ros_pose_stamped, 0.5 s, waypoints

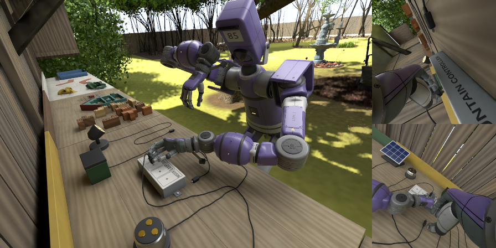R 418 -44 240, 0 0 -100, 100 0 0, 23, tips 15 27 124, 21 66 125, 4 66 125, -12 67 122. L 650 -34 81, 99 -1 -14, 1 100 0, 9, tips 16 -37 123, 21 -61 125, 5 -61 125, -12 -55 122. Base. Camera 871 519 513, -52 -73 -45, -79 60 -7
right_pose: {position: {x: 0.4179, y: -0.0440, z: 0.2396}, orientation: {x: -0.707, y: -0.707, z: 0.000, w: 0.000}}
right_gripper: {position: 0.0235}
right_thumb: {thumb_x: 0.0150, thumb_y: 0.0273, thumb_z: 0.1244}
right_index: {index_x: 0.0210, index_y: 0.0658, index_z: 0.1252}
right_middle: {middle_x: 0.0041, middle_y: 0.0657, middle_z: 0.1255}
right_ring: {ring_x: -0.0124, ring_y: 0.0666, ring_z: 0.1217}
left_pose: {position: {x: 0.6500, y: -0.0340, z: 0.0809}, orientation: {x: 0.002, y: 0.756, z: -0.002, w: 0.654}}
left_gripper: {position: 0.0091}
left_thumb: {thumb_x: 0.0160, thumb_y: -0.0366, thumb_z: 0.1234}
left_index: {index_x: 0.0210, index_y: -0.0608, index_z: 0.1251}
left_middle: {middle_x: 0.0048, middle_y: -0.0607, middle_z: 0.1251}
left_ring: {ring_x: -0.0124, ring_y: -0.0554, ring_z: 0.1219}
base: {forward: 0.0000, left: 0.0000, turn_left: 0.000}

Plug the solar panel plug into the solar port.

right_thumb: {thumb_x: 0.0151, thumb_y: 0.0269, thumb_z: 0.1244}
right_index: {index_x: 0.0209, index_y: 0.0652, index_z: 0.1257}
right_ring: {ring_x: -0.0125, ring_y: 0.0662, ring_z: 0.1218}
left_pose: {position: {x: 0.6502, y: -0.0339, z: 0.0722}, orientation: {x: 0.002, y: 0.756, z: -0.001, w: 0.654}}
left_gripper: {position: 0.0000}
left_thumb: {thumb_x: 0.0183, thumb_y: -0.0608, thumb_z: 0.1125}
left_index: {index_x: 0.0201, index_y: -0.0448, index_z: 0.1191}
left_middle: {middle_x: 0.0045, middle_y: -0.0519, middle_z: 0.1214}
left_ring: {ring_x: -0.0124, ring_y: -0.0555, ring_z: 0.1217}
base: {forward: -0.0001, left: -0.0002, turn_left: 0.000}
